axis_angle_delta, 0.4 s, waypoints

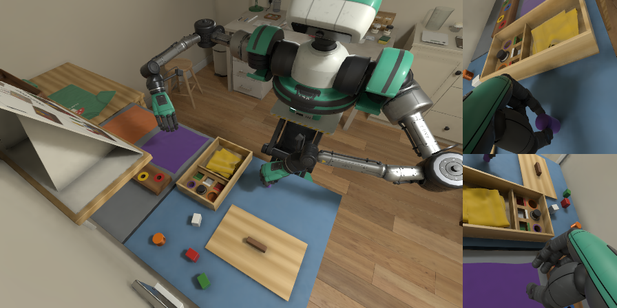R 379 -439 949, 0 -1 -100, 56 83 -1, 21, tips 15 29 125, 21 65 126, 4 65 125, -13 65 122, -28 67 110. L 350 -5 826, 1 0 -100, -39 92 -1, 9, tips 15 -29 124, 15 -62 125, 6 -44 66, -10 -40 58, -21 -40 52. Base. Camera 794 120 1534, -53 -35 -77, -52 85 -3

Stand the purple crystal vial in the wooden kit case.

right position: 0.0 0.0 0.0; gripper: 2.1; thumb: 0.0 -0.1 0.0; index: 0.0 0.0 0.0; middle: 0.0 0.0 0.0; ring: 0.0 -0.1 0.0; little: 0.0 0.0 0.0
left position: 1.9 -3.2 6.6; rotation: -0.03 0.17 0.99 2.5; gripper: 0.0; thumb: 0.2 -1.7 -0.5; index: 0.3 1.7 -0.6; middle: 0.0 -0.1 -0.3; ring: -0.1 -0.1 -0.2; little: 0.0 -0.1 -0.1
base: 0.0 0.0 0.0
